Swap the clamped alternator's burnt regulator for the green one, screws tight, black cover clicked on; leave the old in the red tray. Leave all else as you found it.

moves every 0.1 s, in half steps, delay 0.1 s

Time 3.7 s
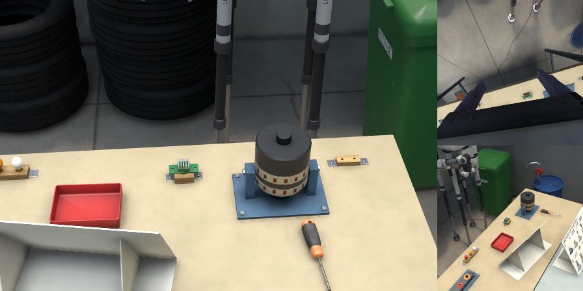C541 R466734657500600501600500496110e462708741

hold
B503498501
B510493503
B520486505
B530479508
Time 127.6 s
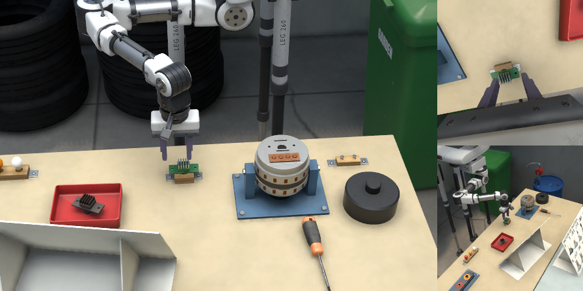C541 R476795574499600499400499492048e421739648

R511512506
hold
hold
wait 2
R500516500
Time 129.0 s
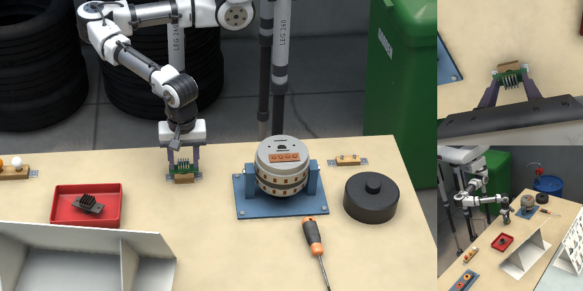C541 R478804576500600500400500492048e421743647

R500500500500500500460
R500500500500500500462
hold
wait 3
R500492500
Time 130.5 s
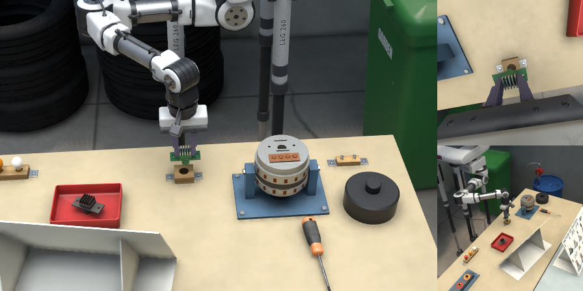C541 R480792575500600500400500492029e421738646

R586436481e528462423
R599432477e538454413
R603430476e546450412
R605430478e554452413
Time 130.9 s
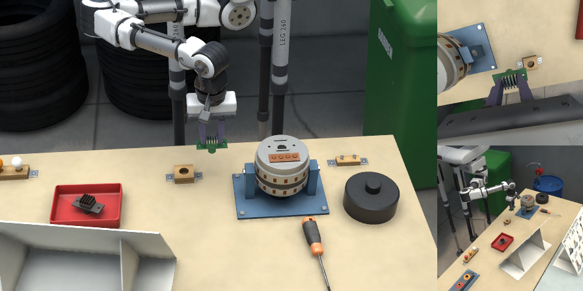C541 R498779571499600500400499492029e427729631

R603428478500500498500e559454418
R603428478e567450423
R601432477e572452428
R594448480e573460437
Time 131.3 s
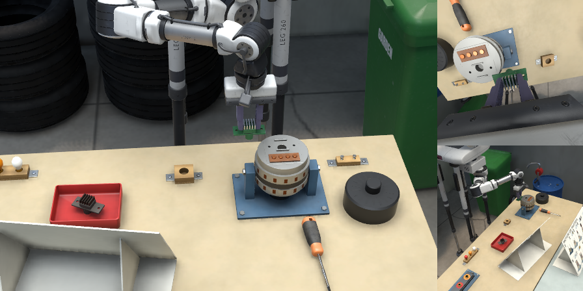C541 R520763566500600500400500492029e440719613

R584470483e565472447
R559508487e542494462
R534542491e520514475
R513550496
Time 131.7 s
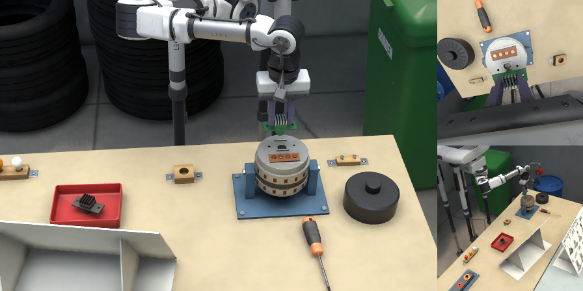C541 R535760563500600500400500492029e453713602

R506540499
R502520500
R500508500
hold
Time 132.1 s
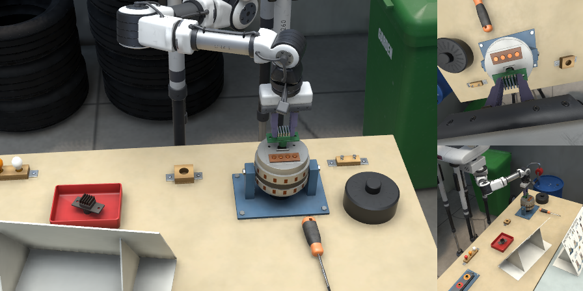C541 R537767563500600500400500492029e453717600

hold
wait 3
R500502500
R498506500
R498510500
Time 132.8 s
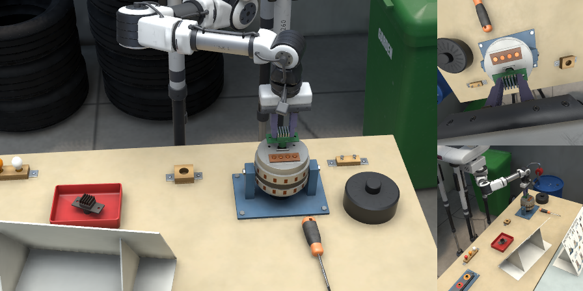C541 R536768563500600500400500492029e453717600

R500512500
R500514500
R500516500
R500516500
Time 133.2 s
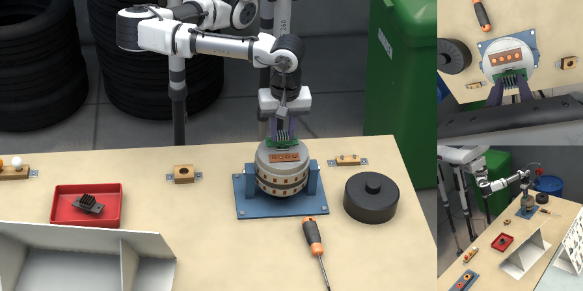C541 R536771563500600500400500492029e453719600

R500514500e500500500
R500510500
R500506500
hold
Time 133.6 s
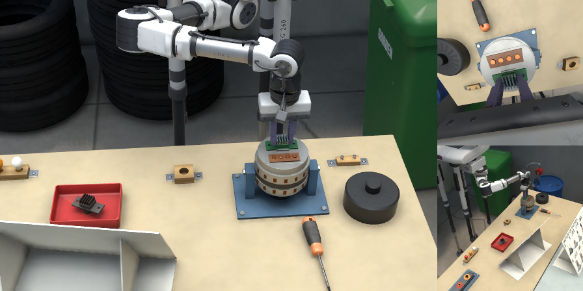C541 R536773563500600500400500492029e453719600

hold
R500502500500502500515
hold
hold
hold
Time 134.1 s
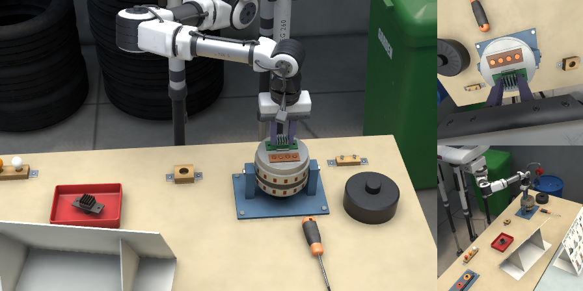C541 R536773563499600500400499493033e453719600

hold
hold
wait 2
R506472503500504500476
R515446508500514500500
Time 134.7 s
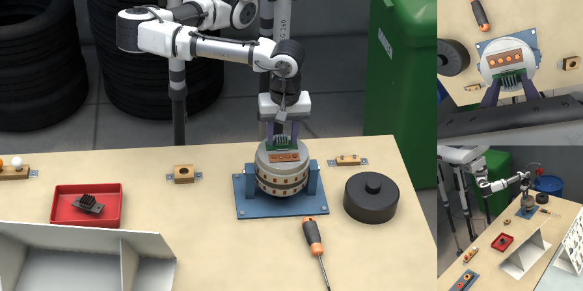C541 R536774563500600500400500493044e453719600

R541440523500542500500e531450497
R567460537502568500500e543460483
R580512545502582498500e552490468
R580564543500586498500e551512459
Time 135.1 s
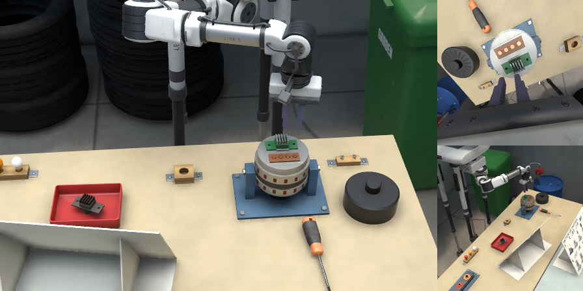C541 R544763567500600500402500521020e459712598

R578592543500588500500e554536452
R580596545500590498500
R582598545502590498500
R578594543502588498500
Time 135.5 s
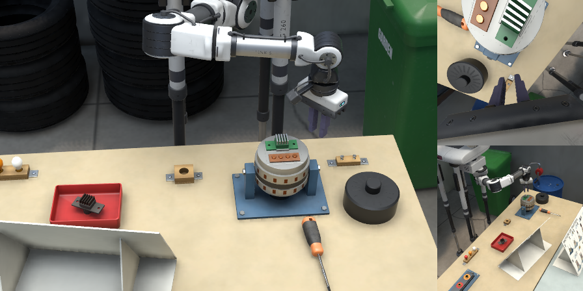C541 R561780577500600500433500575020e470717589

R571586539500578500500e576518465
R558574533500564500500e567514474
R537558520500542498500e545518483
R519546509500522498500e524520490
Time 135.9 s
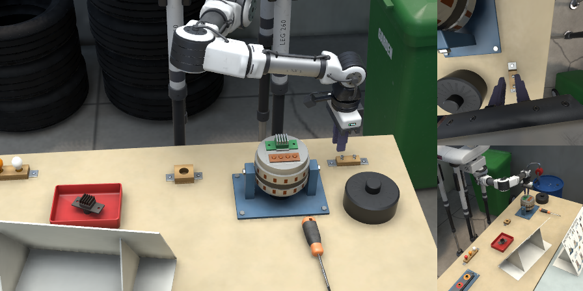C541 R575798585499600500483500599020e486721582

R508540503e509516493
R502538500500502498480
R500524500
hold
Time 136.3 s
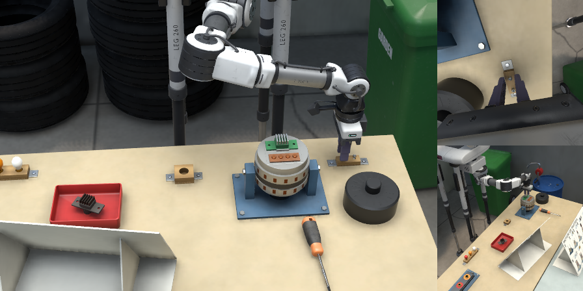C541 R578807587500600500493500600020e490725580

hold
hold
hold
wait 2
R500492500
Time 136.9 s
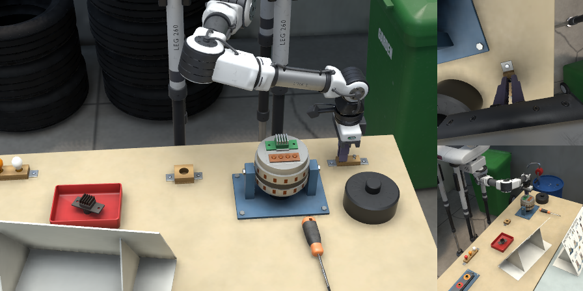C541 R578808587500600500493500600008e490725580

R500486500
R500478500
R500474500
R498470500
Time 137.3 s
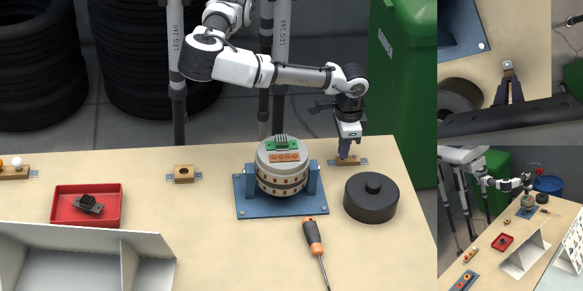C541 R578805587501600500493500600008e489724580

R496466499
R487460494500500502500
R472454487e471472516
R449444476e445466526
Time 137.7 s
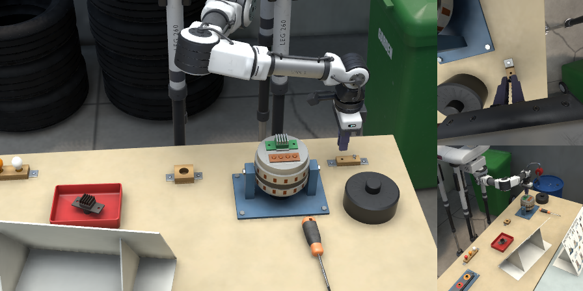C541 R576797586500600500493500600008e487721581

R430434467e430468535
R419428461
R417426461e417504538
R417426459e423512537
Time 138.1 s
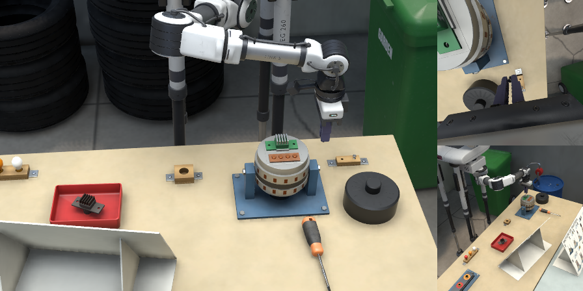C541 R562783579500600500493500600008e473715588

R417428459e433500540
R415428460e440486545
R415432460e448484545
R419454461e453492541
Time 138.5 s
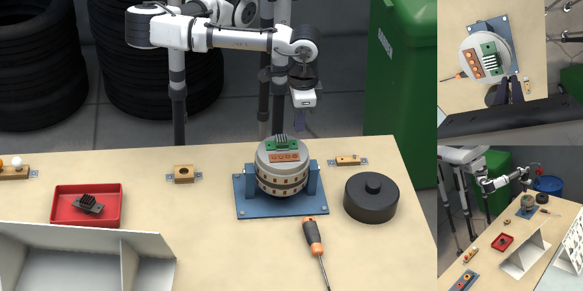C541 R544767570500600500493500600008e459715597

R425478462
R444500471
R464512482
R485522494
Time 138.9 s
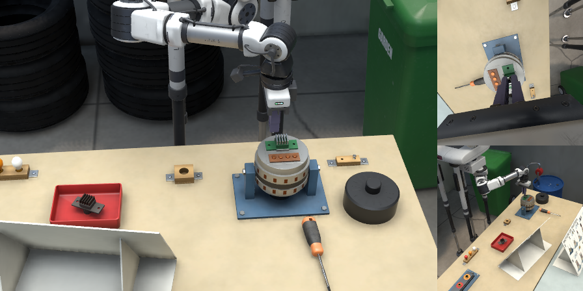C541 R530763563500600501493499600008e450715604

R494528497
R500520500
R500508500498500500500
hold
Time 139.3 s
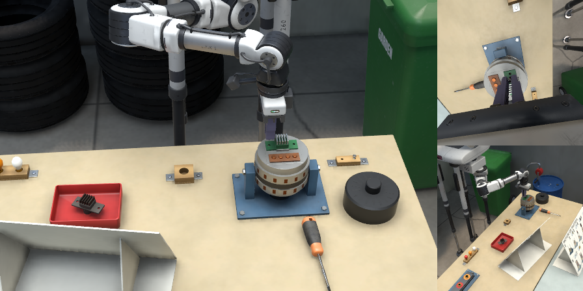C541 R529768562500600500493500600008e448718604

hold
hold
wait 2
R502508500
R502516500500498500500
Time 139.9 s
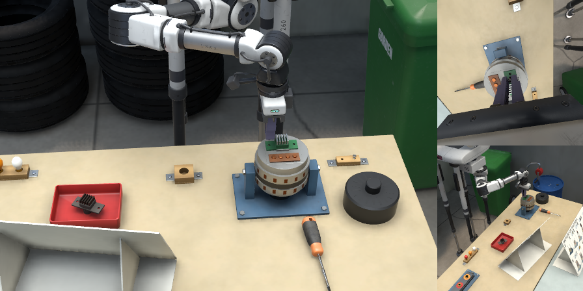C541 R529768562500600500493500600008e448718604

R500518500
R500514500
R500510500e500500500
R500510500e500500500
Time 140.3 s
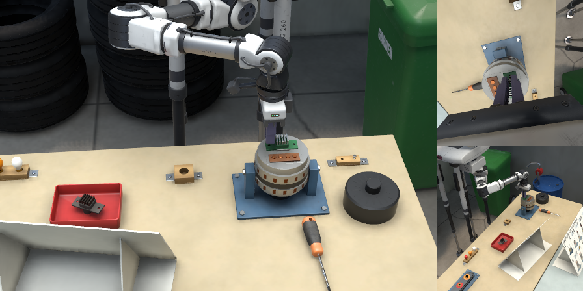C541 R529771562500600500492500600008e448720604

R500510500
R500512500
hold
hold
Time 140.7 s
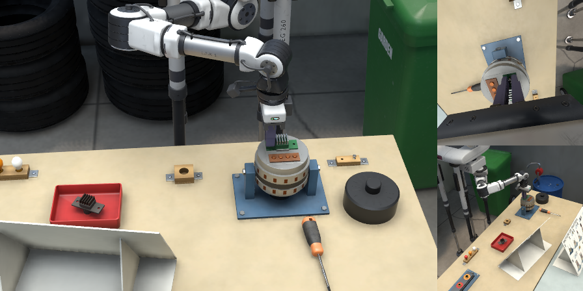C541 R529773562500600500492500600008e448721604

R500500500
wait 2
R500504500
R500508500
R500508500
R500504500500500500512
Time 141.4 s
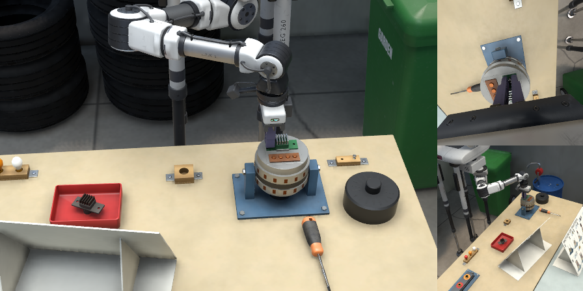C541 R529774562500600500492500600008e448721604

R500502500
hold
hold
hold
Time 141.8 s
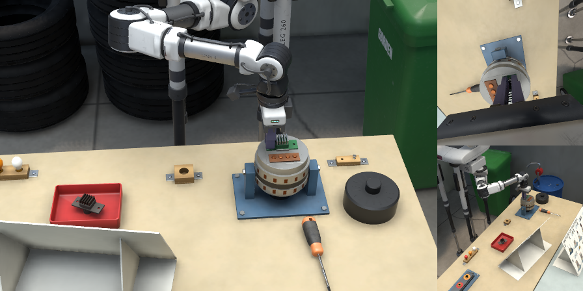C541 R529775562500600500492500600008e448722603

hold
hold
hold
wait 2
R506474503
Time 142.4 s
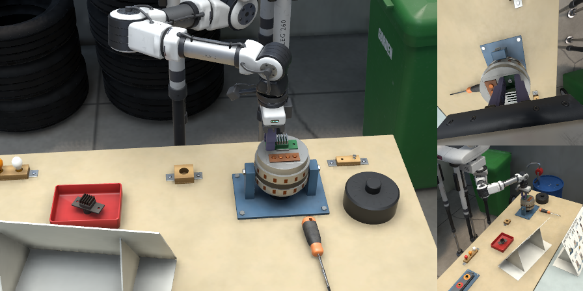C541 R529775562500600500492500600020e448722603

R515448506e514468498
R544438519e532458487
R574452532e551462472
R591492539e559480461
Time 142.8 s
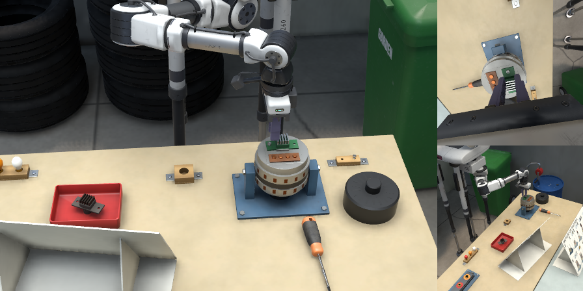C541 R533766564500600499492501600020e451716603

R593534539e562496455
R591564539e562512451
R593576539502502498500e569520450
R593582539e573526451
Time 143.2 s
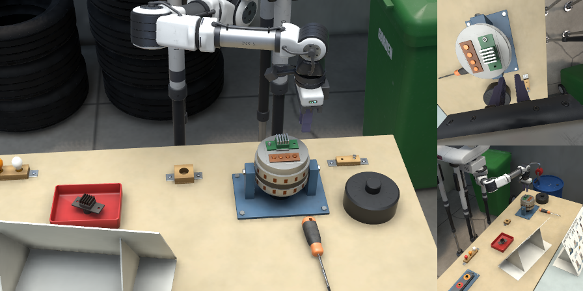C541 R552771572499600499492500600020e464714593

R593582539e582528452
R593580539e588530455
R589578538e589534461
R578570533e580532470
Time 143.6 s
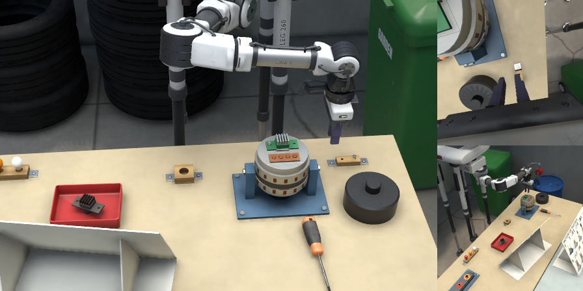C541 R572788581499600500493500600020e481720583

R563560526
R542548517
R521540509
R508536503
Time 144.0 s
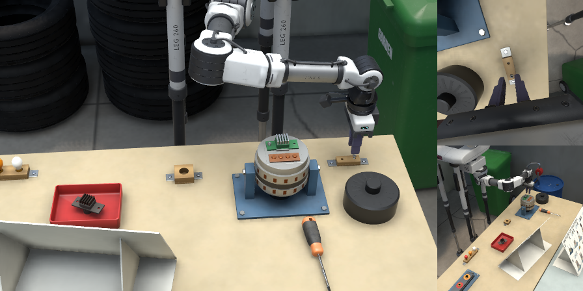C541 R585801587499600500493500600020e496727578

R502534500500500498480
R500524500
hold
R500500500
